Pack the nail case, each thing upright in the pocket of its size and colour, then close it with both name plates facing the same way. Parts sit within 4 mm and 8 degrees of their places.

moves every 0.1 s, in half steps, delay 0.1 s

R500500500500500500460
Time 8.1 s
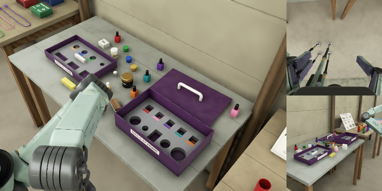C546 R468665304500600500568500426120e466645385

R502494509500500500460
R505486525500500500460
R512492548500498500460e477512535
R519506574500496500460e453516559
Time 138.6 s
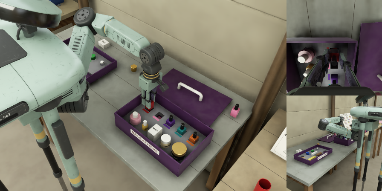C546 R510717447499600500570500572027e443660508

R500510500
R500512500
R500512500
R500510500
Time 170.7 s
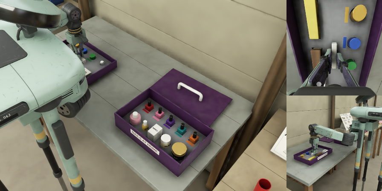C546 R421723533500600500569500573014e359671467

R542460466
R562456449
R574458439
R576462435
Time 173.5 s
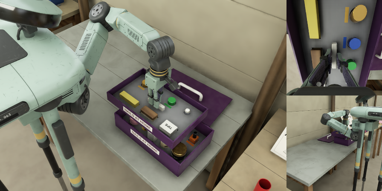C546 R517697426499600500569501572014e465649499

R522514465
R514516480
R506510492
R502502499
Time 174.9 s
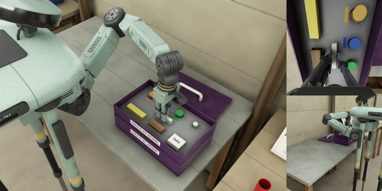C546 R523703417499600500569500572014e477652495

R498502501
hold
hold
R500502500501500502510
R500502500501500502509
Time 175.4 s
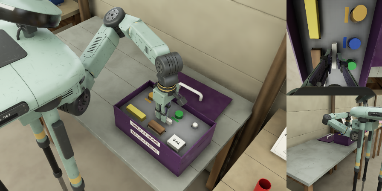C546 R522704417500600500569501572014e477652495

hold
hold
hold
hold
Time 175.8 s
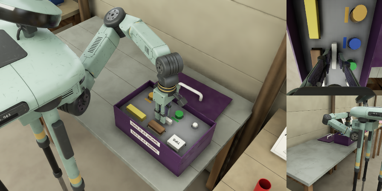C546 R522704417499600500569501572023e477652495

R501482502
R504464505
R509458513
R518464527500498500509
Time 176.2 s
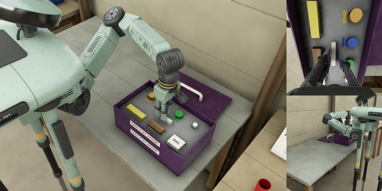C546 R523700418499600500569501572023e477651494

R533476551
R547486573500498500500
R553496586
R556498589502498499500
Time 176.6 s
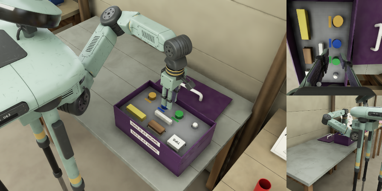C546 R532695432499600500568501573032e473653497

R557500588502496499500
R557504588
R553520583
R548536577502498499500
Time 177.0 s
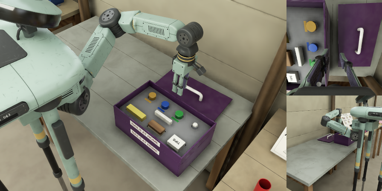C546 R542695448499600500567501574032e472656499

R547548576
R548554574502498499500
R543552566502498499500
R537546555
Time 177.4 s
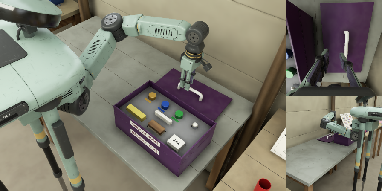C546 R552705464498600500566501575032e472662501

R528538545500498497500
R522530531
R513518518
hold
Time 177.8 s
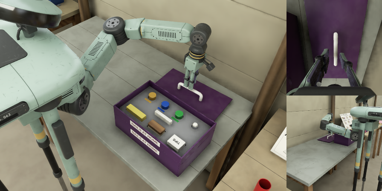C546 R557713472499600499565501576032e473667502

hold
hold
hold
R502516499
R503534500500498500491
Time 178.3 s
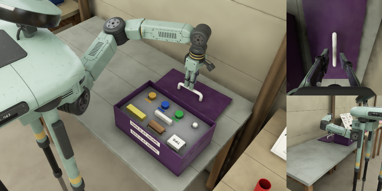C546 R558713473500600500565501576032e474667502

R501544502
R500542500
R499534498
R500524500
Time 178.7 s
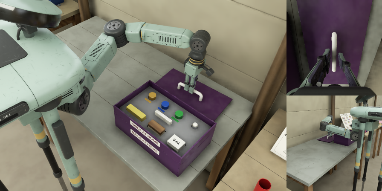C546 R558721473499600500565501576023e474671503

R501512502
hold
hold
R499500498500500500477
hold
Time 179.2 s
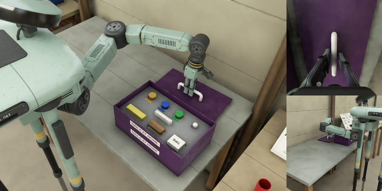C546 R558724473500600500565500576023e473672503

hold
hold
hold
hold
